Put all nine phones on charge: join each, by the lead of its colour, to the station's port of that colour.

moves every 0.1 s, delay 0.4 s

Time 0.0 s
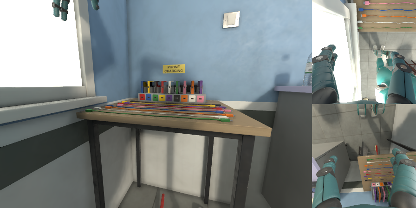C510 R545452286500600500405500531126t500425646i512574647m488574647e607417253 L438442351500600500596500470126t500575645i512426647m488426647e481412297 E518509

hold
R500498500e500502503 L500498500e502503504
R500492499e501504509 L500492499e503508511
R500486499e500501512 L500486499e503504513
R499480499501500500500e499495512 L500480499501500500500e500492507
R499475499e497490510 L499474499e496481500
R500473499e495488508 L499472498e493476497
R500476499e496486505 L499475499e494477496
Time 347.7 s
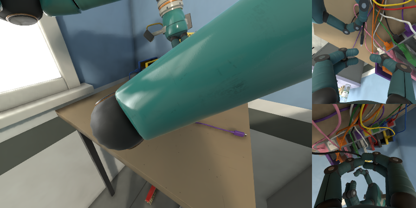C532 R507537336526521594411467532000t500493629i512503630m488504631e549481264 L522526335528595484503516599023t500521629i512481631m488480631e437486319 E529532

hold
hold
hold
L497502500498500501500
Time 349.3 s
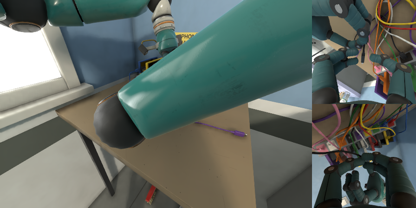C532 R507537336526521594411467532000t500493629i512503630m488504631e549481264 L515537334520592467502533594023t500521629i512481631m488480631e438489318 E529532

L500499501t500498500i500501500m500501500
L499498501500500499500t500495498i500504498m500504498
Lt500495500i500505500m500505500
Li500505500m500505500
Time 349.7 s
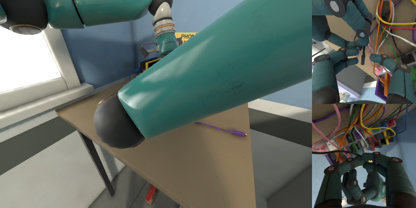C532 R507537336526521594411467532000t500493629i512503630m488504631e549481264 L515538334520592467502533594023t500521629i512481631m488480631e438490318 E529532

Lt500497501i500504501m500504501
Li500505500m500505500
Lt500497500i500505500m500505500
Lt500496500i500505500m500505500
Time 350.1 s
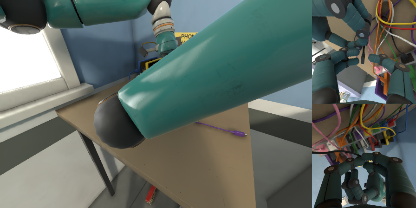C532 R507537336526521594411467532000t500493629i512503630m488504631e549481264 L515537334521592467502533594017t500517628i512484630m488483630e437490318 E529532

Lt500496500i500505500m500505500
Lt500501500i500505500m500505500
Lt500498498i500503498m500503498
Lt500490494i500508495m500508495
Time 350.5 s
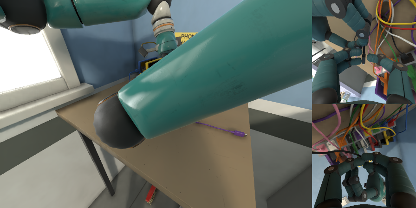C532 R507538336526521594411467532000t500493629i512503630m488504631e549481264 L515537334521592467502533594008t500514630i512489631m488489630e437490318 E529532

Lt500484490i500511492m500511492
Lt500484489i500512492m500512492
Lt500484489
Li500512493
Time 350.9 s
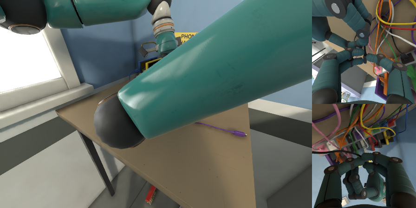C532 R507538336526521594411467532000t500493629i512503630m488504631e549481264 L515537334521592467502533594004t500514630i512493631m488492631e437490318 E529532

hold
Lm500513492
hold
R500499499t500505496i500497497m500496497
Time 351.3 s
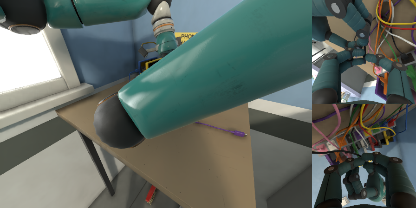C532 R507537336526521594411467532000t500493629i512503630m488504631e549481264 L515537334521592467502533594002t500511630i512494630m488492630e437490318 E529532

R499499498t500498498i500505499m500504499
Rt500493500i500510500m500509500
Rt500492501i500511501m500510500
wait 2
R500500497t500498500i500502500m500502500
R498499492e499496501
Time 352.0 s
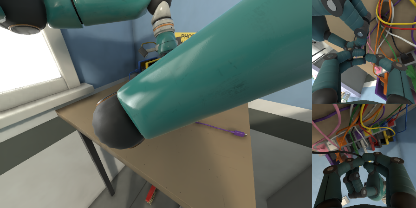C532 R507537336526521594411467532003t500489629i512509630m488509630e549481264 L515537334521592467502533594002t500511630i512494630m488492630e437490318 E529532

R497497486500501501500
R497495482499502502500
R502494480496507507500
R508495479493511511500
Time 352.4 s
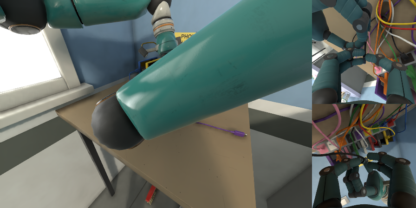C532 R507537335526521594411467532012t500485630i512514631m488514630e549481264 L515537334521592467502533594002t500511630i512494630m488492630e437490318 E529532

R513496482491514514500
R516497487490517516500e515502498
R518497490490517517500
R518497491490516516500
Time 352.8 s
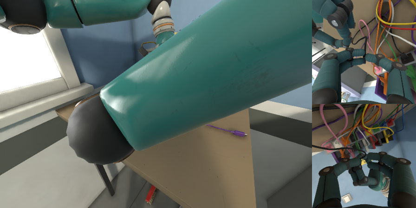C532 R507535326531527591416462540014t500484629i512515631m488515630e552480264 L515537334521592467502533594002t500511630i512494630m488492630e437490318 E529532

R519497492490517516500
R519497493491517517500 L500500499
R519498493490517517500m500501501
R519498492490517516500
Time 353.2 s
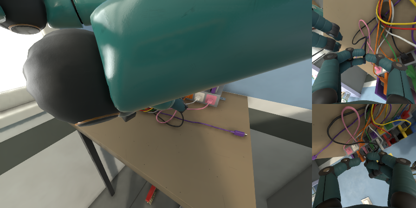C532 R513534321541546579436453561014t500484629i512515631m488515630e558481263 L515537334521592467502533594002t500511630i512494630m488492630e437490318 E529532

R520498492490517516500e519500494
R520498492490517517500e521491495
R520498492490517517500e521490494 L497500497501497500500
R520498492490516516500e522491492 L492501493502493500500
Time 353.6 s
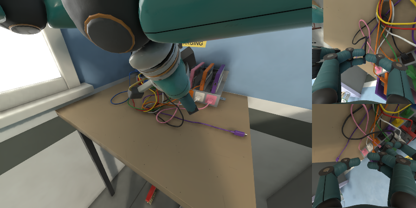C532 R521534316544568559467452581014t500484629i512515631m488515630e566484261 L515537334521592467502533594001t500511630i512494630m488492630e437490318 E529532

R519498492490516517500e522496491 L486502487503487500500
R519498492490517517500 L481503482504482501500
R520499491490517516500 L478504481505479501500
R521498492490516516500 L476502484506477501500
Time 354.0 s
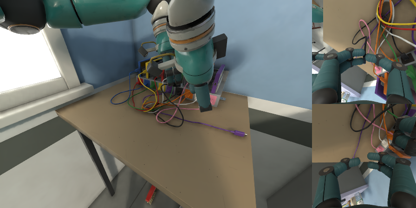C532 R530533312537586536501461592014t500484629i512515631m488515631e575482258 L514537333521592468501533595001t500511630i512494630m488492630e436490318 E529532

R518499493491514515500 L476502490506476501500
R514500494493511512500 L477501498506476500500
R510500495495508508500 L477501511506476501500
R507499497497506505500 L479500524506477501500
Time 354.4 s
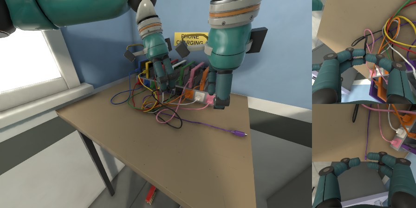C532 R538532308519597515533479592014t500484629i512515631m488515631e585483253 L507538327527594481477526594001t500511630i512494630m488492630e421491315 E529532

R503500499498503502500 L485498540505479501500
L489497553504482501500
L494497560504486501500
L498499558503490501500
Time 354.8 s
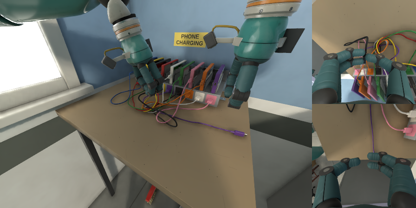C532 R544532305502600502551498586014t500484629i512515631m488515631e591486249 L496539326529596501443516581001t500511630i512494630m488492630e407489311 E529532

L501501549502493500500
L503503538502495500500
L505505528
L506507522501498500500
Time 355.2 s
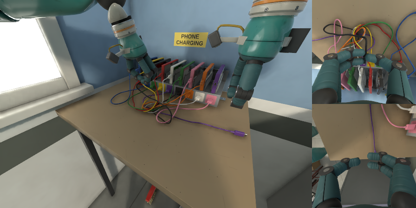C532 R545532304500600500553500585014t500484629i512515631m488515631e592487248 L491538348526595515423511563001t500511630i512494630m488492630e407487311 E529532

L507508516
L507507512
L505506508
L503504505
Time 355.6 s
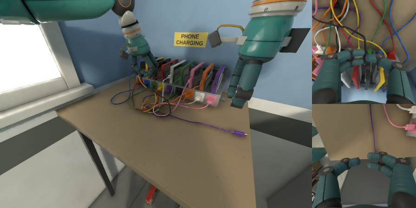C532 R545532304500600500553500585014t500484629i512515631m488515631e591487248 L492540368524595519418509557001t500511630i512494630m488492630e417489315 E529532

hold
hold
hold
L499501502500500501500t500480485i500515490m500517490
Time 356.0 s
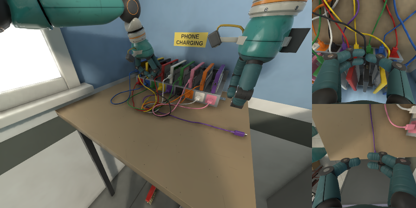C532 R545532304500600500553500585014t500484629i512515631m488515631e591487248 L494543372523595520418509556001t500511630i512494630m488492630e421490316 E529532

L499501504t500479484i500516489m500517489
L498502506500500502500m500518488
L497503508499500502500i500517489
L498503509499500502500
L501502508
